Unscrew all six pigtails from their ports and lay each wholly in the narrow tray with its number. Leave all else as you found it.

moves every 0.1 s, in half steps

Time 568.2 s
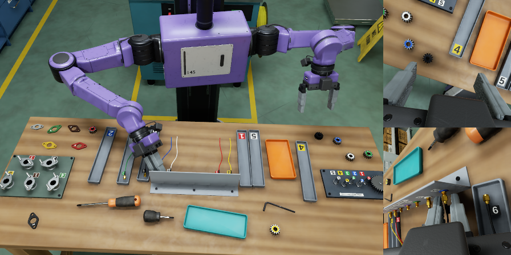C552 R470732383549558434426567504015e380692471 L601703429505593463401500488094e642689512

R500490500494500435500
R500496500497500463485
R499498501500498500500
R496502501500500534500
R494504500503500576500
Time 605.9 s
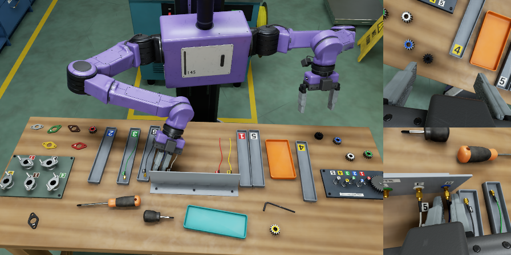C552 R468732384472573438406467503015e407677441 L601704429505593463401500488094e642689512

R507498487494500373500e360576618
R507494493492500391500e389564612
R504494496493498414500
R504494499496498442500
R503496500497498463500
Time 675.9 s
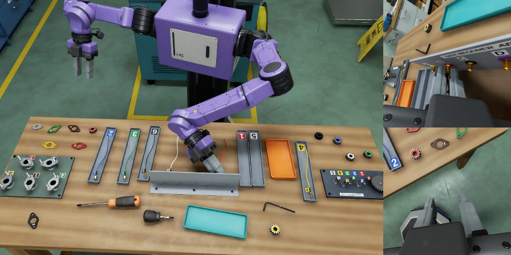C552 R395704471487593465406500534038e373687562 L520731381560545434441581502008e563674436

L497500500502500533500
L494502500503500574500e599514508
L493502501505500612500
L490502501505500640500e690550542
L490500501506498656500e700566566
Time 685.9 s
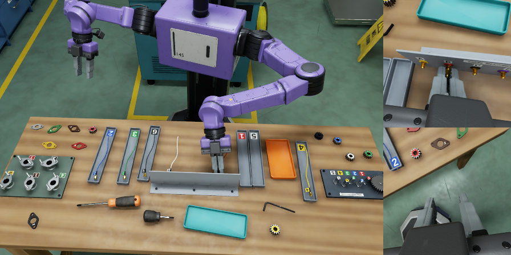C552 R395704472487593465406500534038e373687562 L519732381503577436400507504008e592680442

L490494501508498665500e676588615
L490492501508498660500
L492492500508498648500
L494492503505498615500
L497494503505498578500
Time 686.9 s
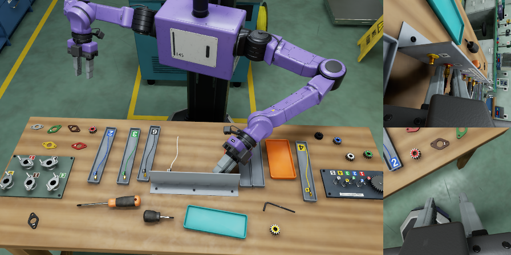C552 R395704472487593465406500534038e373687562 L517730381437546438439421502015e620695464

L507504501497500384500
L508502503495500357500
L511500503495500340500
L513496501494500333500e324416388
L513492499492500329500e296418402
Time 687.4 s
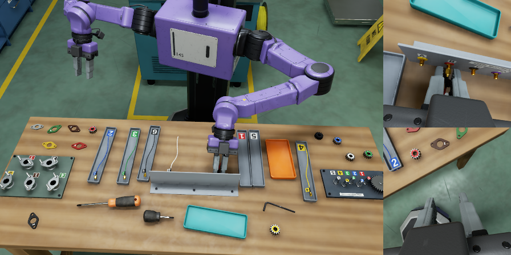C552 R395704471487593465406500534038e373687562 L519732381499577437400502504015e601684447

L513490499491500333500e285430425
L510488499491500342500e288446450
L506486500492500374500e327466472
L503488500494500412500e380482488
L503490500496500451500
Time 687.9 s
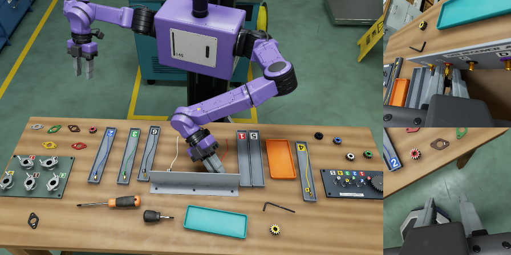C552 R395704471487593465406500534038e373687562 L520731381557549434437578503015e567674436

L503496500497500477485
L500498500499500507500
L497500500502500535500
L494502500503500579500e606516509
L492502500505500617500
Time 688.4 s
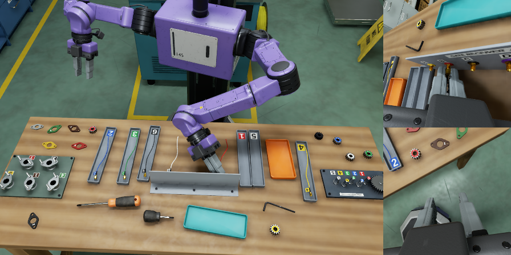C552 R395704471487593465406500534038e373687562 L520731381548558434425566503008e569674437

L492502500505498646500e693556544
L490500501506498658500
L490498501506498664500
L490496501508498665500
L492494500508498663500
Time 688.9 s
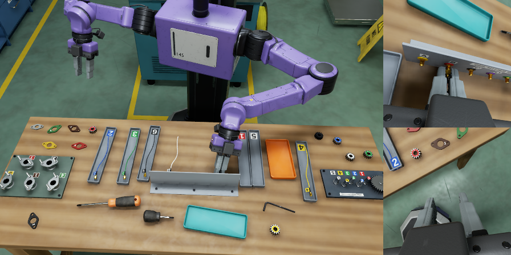C552 R395704472487593465406500534038e373687562 L518732381471572437406466505008e606686450

L492492500506498653500
L496492501506498619500
L497494503506498582500
L500496503504498544500
L500498503503498520510
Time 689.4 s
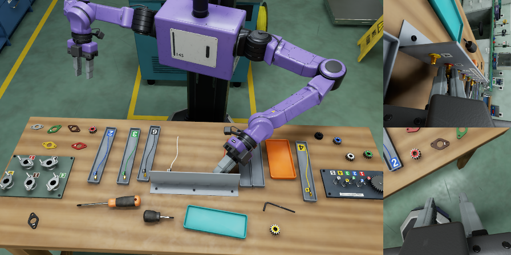C552 R395704471487593465406500534038e373687562 L516731381433541438447415502008e620695464

L501498501500498492507
L504500501498500465500
L504502499497500424500
L506504500497500387500e439464428
L507502501497500359500
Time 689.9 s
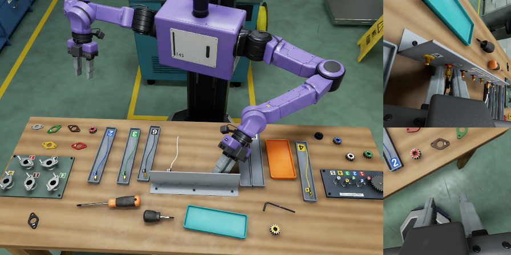C552 R395704471487593465406500534038e373687562 L517731381453562437419441503015e617692460

L511500503495500343500
L513496501494500333500
L513492501494500330500e303418400
L511488500492500332500e288428422
L510486499491500339500e288446447
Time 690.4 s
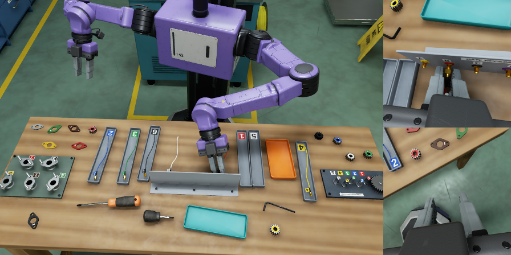C552 R395704471487593465406500534038e373687562 L520732381530570436409542504015e587679440

L506486500491500370500e325466470
L504488499493500408500e375480486
L501492499496500448500
L503496500498500476485
L500500500500500506500
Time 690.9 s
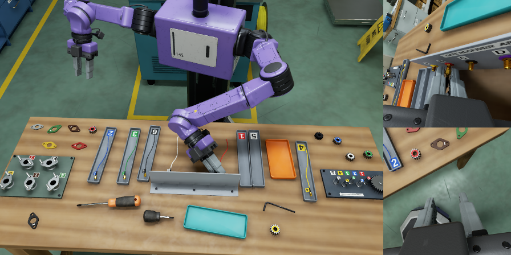C552 R395704471487593465406500534038e373687562 L520731381560545433441581502008e563674436

L497500500502500535500
L494502500503500576500e600514509
L492502500505500615500
L490502501505500643500e690552544
L490500501505498657500e704568570
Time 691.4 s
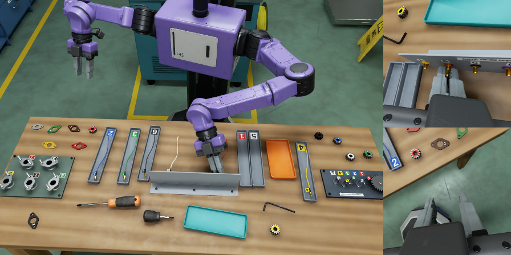C552 R395704472487593465406500534038e373687562 L519731381522573435406533505008e583678439

L490498501506498661500e697582594
L490494501508498663500
L490494501508498660500
L493492501506498653500
L496492501505498620500
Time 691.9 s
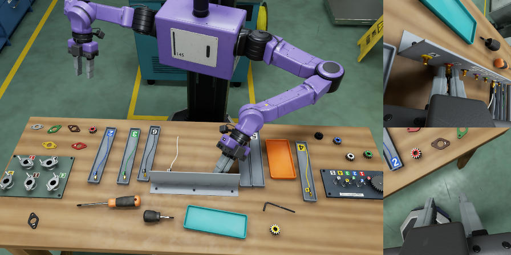C552 R395704472487593465406500534038e373687562 L517731381446556438426433504008e615692458

L497494503506498582500
L500496503504498544500
hold
L500498503
hold
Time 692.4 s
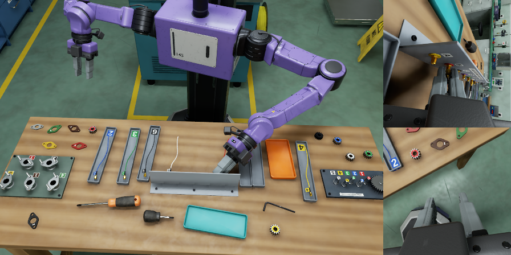C552 R395704471487593465406500534038e373687562 L516731381433541438446416502008e620695464

L500498503500500503500
hold
hold
hold
L503498503500500480510
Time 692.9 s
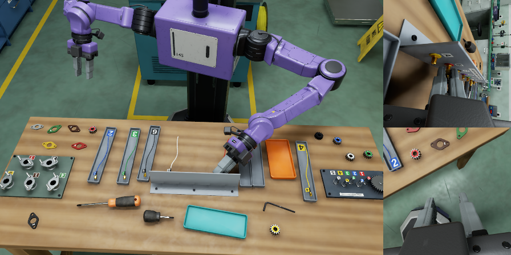C552 R395704471487593465406500534038e373687562 L516731381433541438447415502008e620695465

L504500501498500456507
L507500501497500418500
L508504500495500385500
L508502500495500360500e394446397
L510500501495500343500
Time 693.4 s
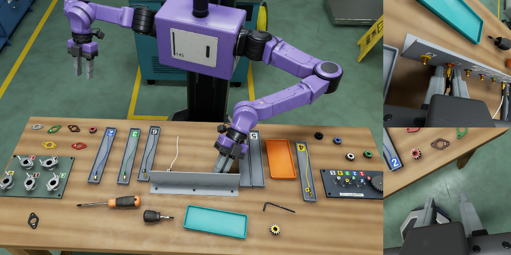C552 R395704471487593465406500534038e373687562 L518732381468571437408461503015e613690456

L511496503494500336500
L511492500492500332500e299422402
L511488500492500335500e289430426
L510486499491500342500e293448450
L506486500491500376500e333466472
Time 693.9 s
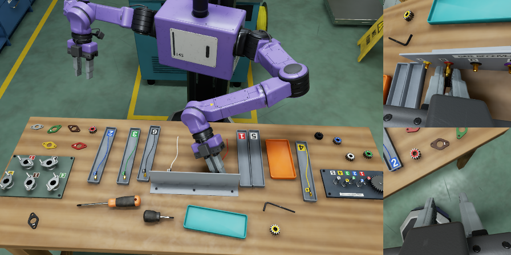C552 R395704471487593465406500534038e373687562 L520732381545561435421562504015e578677438

L504488499493500414500
L501492499496500451500
L501496499498500479485
L500498500500500508500
L497500500502500535500
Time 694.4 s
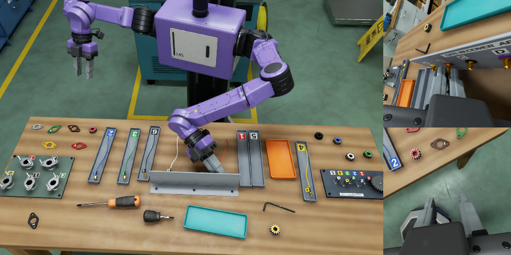C552 R395704471487593465406500534038e373687562 L520731381558547434439579502008e564675436

L494502500503500579500e603518509
L492502500505500617500
L490502501505498646500e691554546
L490500501506498658500e704568573
L490498501506498664500e694578597
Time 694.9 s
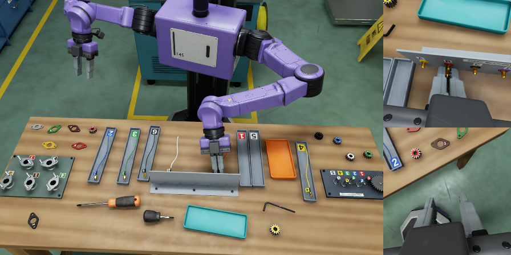C552 R395704472487593465406500534038e373687562 L519732381505576436401510505008e591681442

L490494501508498665500e677580617
L490492501506498661500
L493492501506498653500
L496492501505498620500
L497494503506498582500
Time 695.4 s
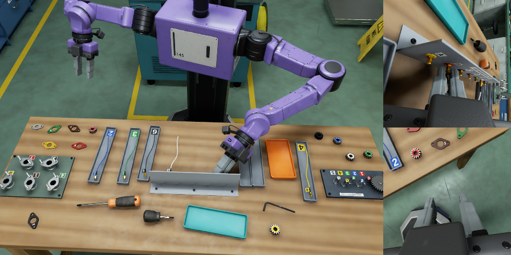C552 R395704472487593465406500534038e373687562 L517731381437547438438422504008e618694462

L500496503506498545500
L500498503503498520510
L501498501500500492507
L504500501498500465500
L504502499497500426500
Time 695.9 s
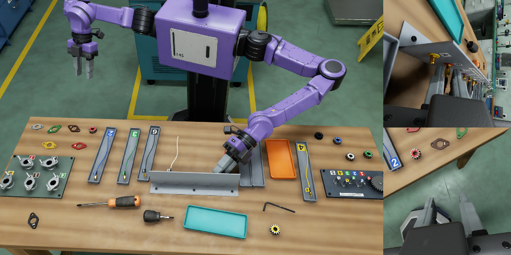C552 R395704471487593465406500534038e373687562 L517730381436546438440420502015e620695464

L506504500497500393500
L507502501495500363500e403448401
L510500501494500344500
L511496503494500336500
L513494501494500330500e304424396
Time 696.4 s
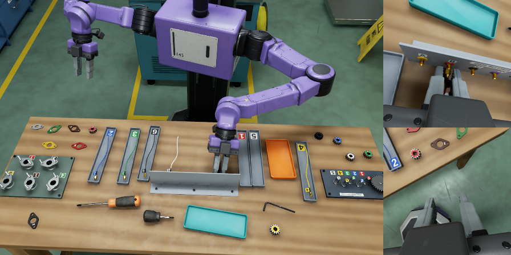C552 R395704471487593465406500534038e373687562 L518732381495577437400497504015e603686448

L511490500492500332500e289432417
L510488499491500336500e285448441
L507486499491500367500e322462467
L504486499493500405500e371476485
L503490500496500445500e424488495
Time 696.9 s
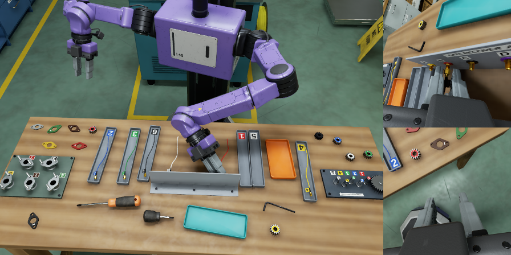C552 R395704471487593465406500534038e373687562 L520731381556549434436577503015e568676436

L503494500497500472485
L500498500500500503500
L497500500500500531500
L494502500503500574500e596518508
L492502500503500613500
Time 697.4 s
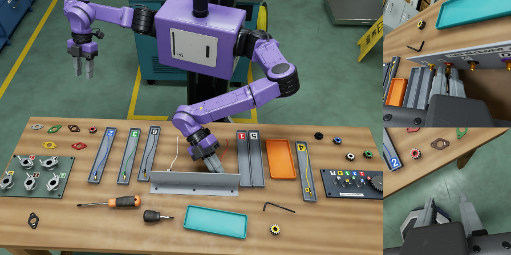C552 R395704471487593465406500534038e373687562 L520731381549557434426567503008e569676436

L492502500505498643500
L490500499506498658500e701568570
L490500499506498661500
L489498497506498658500
L490496499506498639500
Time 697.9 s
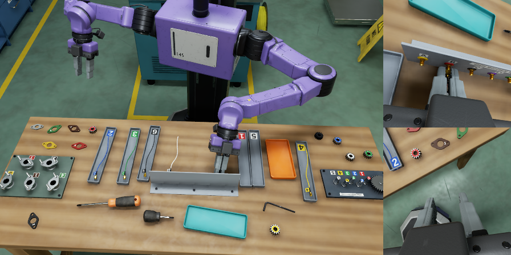C552 R395704472487593465406500534038e373687562 L518732381476574437404471503008e604687449

L493494499505500615500
L496494499502500583500
L497496500500500554512
L499498499
hold
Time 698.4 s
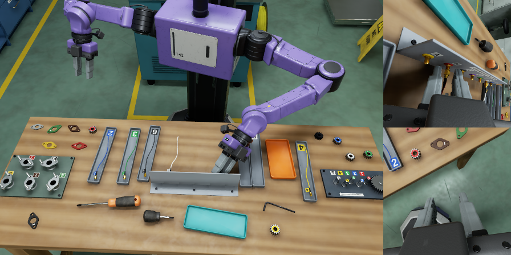C552 R395704471487593465406500534038e373687562 L517731381445556438427432503020e617693461

L500500500500500506500
hold
hold
L500500503
L500500511
L500500523
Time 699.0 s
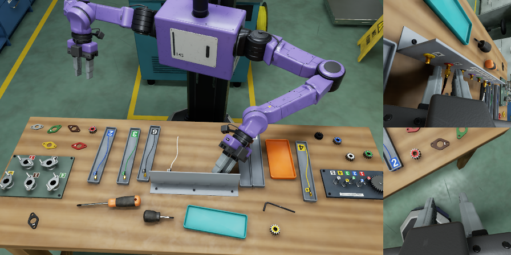C552 R395704471487593465406500534038e373687562 L517731381444555438428430503020e618694461

L500500525
L502500521
L501500513
L501500507500500500480
L500500503
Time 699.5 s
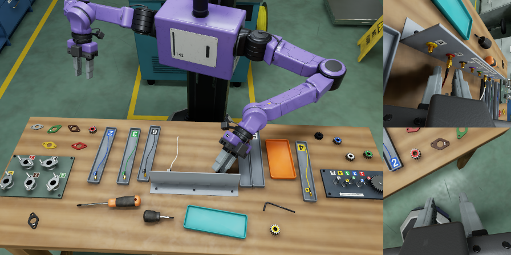C552 R395704471487593465406500534038e373687562 L517731385445555438428430503009e619694463

hold
hold
hold
L500500503
L500500506
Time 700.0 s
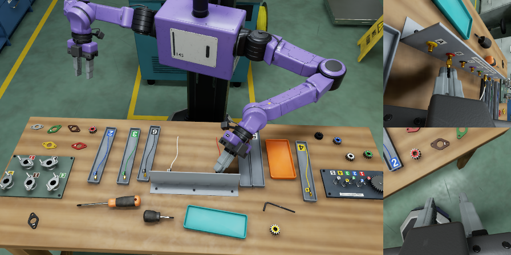C552 R395704471487593465406500534038e373687562 L517731385444555438428430503003e619694463

L501500507
hold
hold
hold
L500490506501500499500
L500478508503502494500
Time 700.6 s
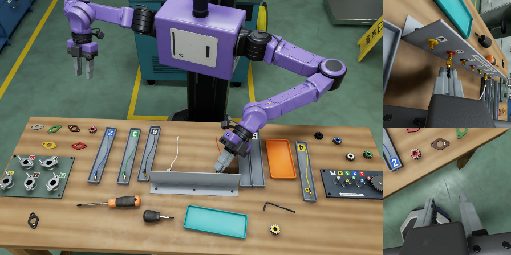C552 R395704471487593465406500534038e373687562 L517731386445555438428431503003e619694464

L501456513506504486500
L503436514511508477500
L504416513514510469500
L507404510518512462500
L518408507520514460500e467462465
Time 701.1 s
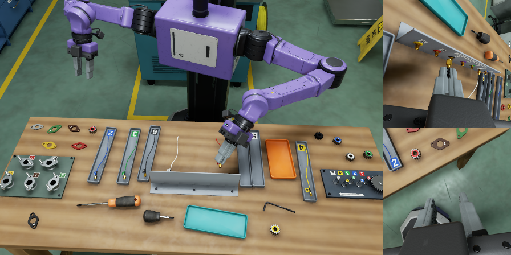C552 R395704471487593465406500534038e373687562 L518719388451566444419441502003e617690461

L531418506520514457500
L552438501520514457500
L571458497521514456500
L589484493521514456500
L596506488521512459500
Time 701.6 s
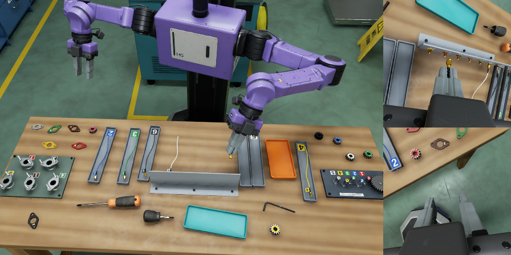C552 R395704471487593465406500534038e373687562 L528707388467584458406465504003e613683457

L588530485518510465500
L571546483514508472500
L545550486
L525542489
L511526494
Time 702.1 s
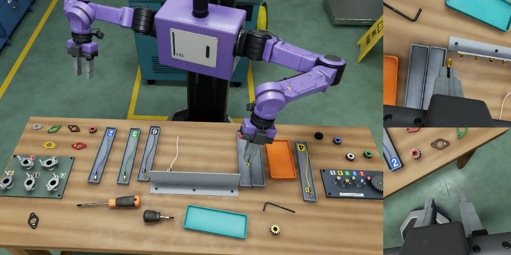C552 R395704471487593465406500534038e373687562 L540714386481592467402482507003e613683457

L506514497500500497500
hold
L500502500
hold
hold
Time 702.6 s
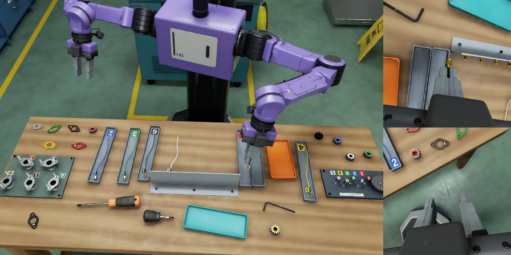C552 R395704471487593465406500534038e373687562 L541716385482593467402483507003e613684457

L500510503
L501522504
L501542504
L501556504501498501500e507520504
L500568503501496501500e506522503
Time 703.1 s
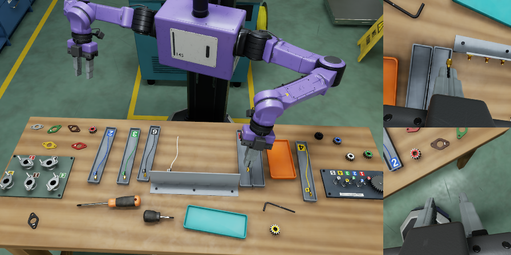C552 R395704471487593465406500534038e373687562 L541722386482593467402483506003e614685458

L500572503501492501500e506524503
L500568500500488500500
L501560501500486500500
L500546500500486500500
L501534501500488500500
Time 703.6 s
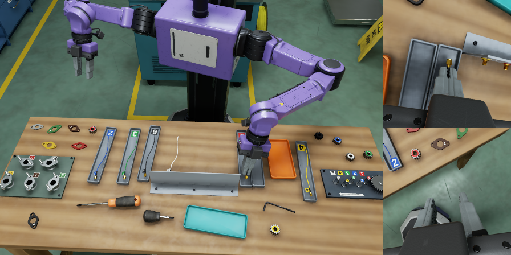C552 R395704471487593465406500534038e373687562 L541734386484593466402483498003e614689458

hold
L500510500499496501510
L500504500500498500506
L500502500500500500500
hold
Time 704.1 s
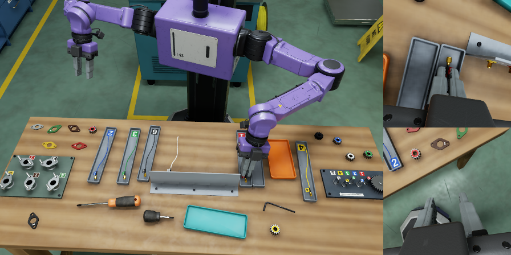C552 R395704471487593465406500534038e373687562 L541736386485593466402483496008e614689458

hold
hold
L500486500
L500468500499500499500
L501432504494500497500
L494404509490502496500
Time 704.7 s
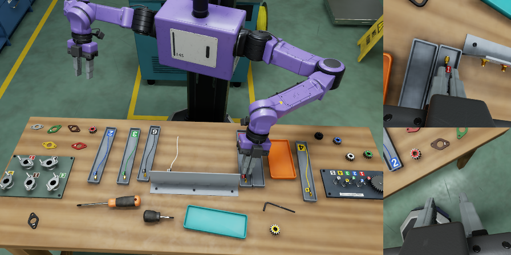C552 R395704471487593465406500534038e373687562 L541730386486592464401483496008e614688458

L470398513484502493500
L438410514480502492509
L405436513477502489500e443466452
L383460508479502487500e426466441
L370478506480502489500e412468435
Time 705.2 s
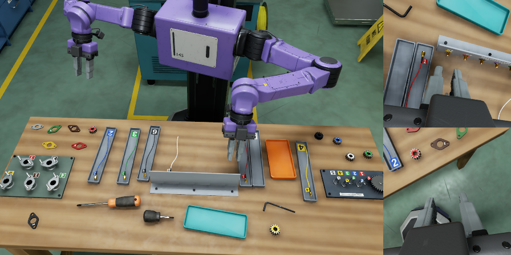C552 R395704471487593465406500534038e373687562 L527716388491588453401490499017e608682452

L366488505482502490500e402470437
L363494505482504493500
L363498505482504493500
L361504503483504494500
L363506499483502494500e375478461
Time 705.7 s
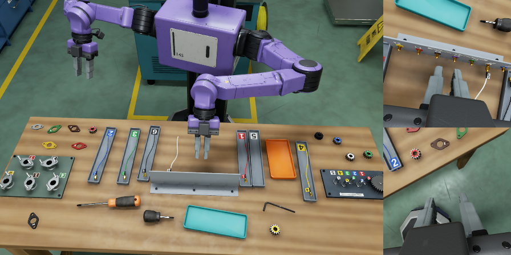C552 R395704471487593465406500534038e373687562 L504715389495583444400495502017e587676441

L363512496484502493500e371486468
L370522492484502493500e371498474
L395542481486502494500e392514481
L426562472e422528485
L460572469e453538487
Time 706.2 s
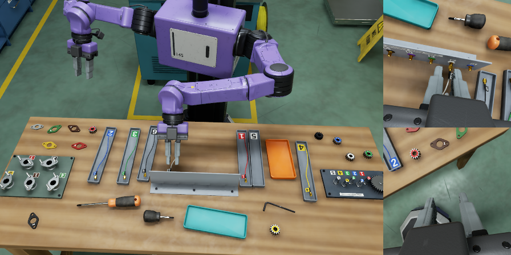C552 R395704471487593465406500534038e373687562 L480722386498577437400500503017e565675436

L483570472497502500500
L494558480
L500542486
hold
L501512496
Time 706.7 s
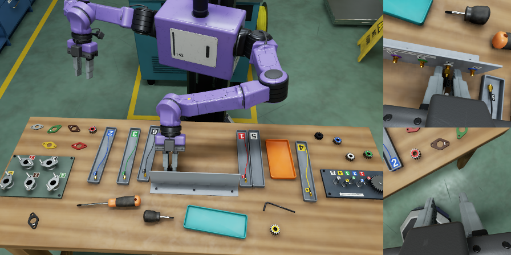C552 R395704471487593465406500534038e373687562 L478731382498577436400500504017e561680435

hold
hold
hold
L500500500
hold
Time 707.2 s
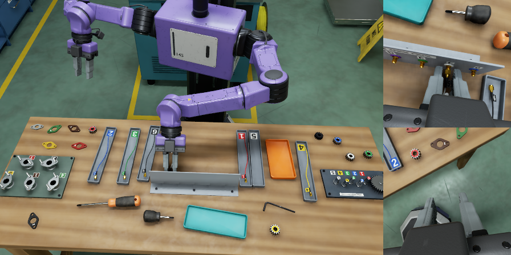C552 R395704471487593465406500534038e373687562 L478731382497577436400500504017e562681435

L500500500500500500483
hold
L500500500499500504500
L497498500502500527500
L497498500503500557500e575530501
